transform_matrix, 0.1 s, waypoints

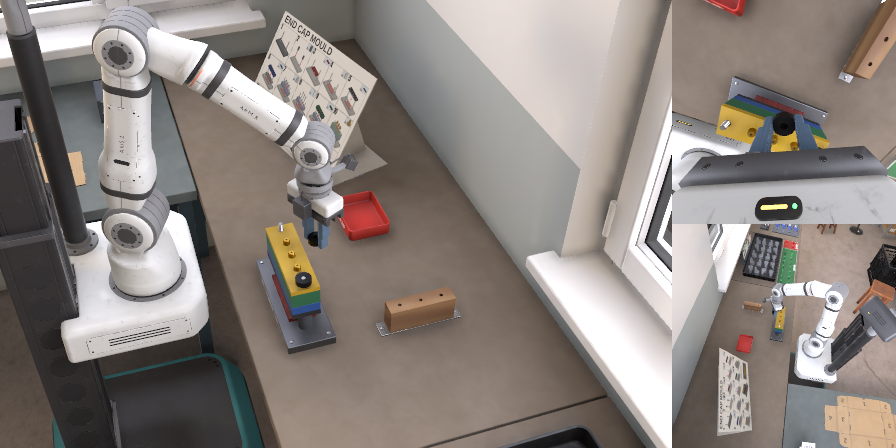R 396 -154 911, 0 1 -100, 46 -89 0, 30. Base. Camera 69 -1370 2015, 22 73 -65, 96 -29 0
matrix: 0.886 0.463 0.000 0.396 0.463 -0.886 0.005 -0.154 0.002 -0.005 -1.000 0.911; gripper: 0.030
base: 0.000 0.000 0.000

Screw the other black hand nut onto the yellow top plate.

matrix: 0.759 0.652 -0.004 0.364 0.652 -0.759 0.009 -0.088 0.003 -0.010 -1.000 0.933; gripper: 0.000
